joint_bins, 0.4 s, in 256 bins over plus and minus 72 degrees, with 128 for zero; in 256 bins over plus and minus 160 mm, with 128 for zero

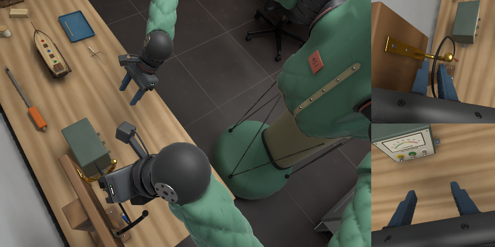R joints 93 51 -100 123 -123 62 60, 752 -138 161, 54 21 -82, 37 -93 0, 59. L joints 71 45 -47 112 -115 90 -22, 825 197 384, 57 -25 -78, -81 -29 -50, 16. Torso joints 622. Camera 764 326 897, -22 -39 -90, -96 26 12

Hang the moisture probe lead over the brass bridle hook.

128 128 128 128 128 128 128 136 128 128 128 128 129 128 128 37 128
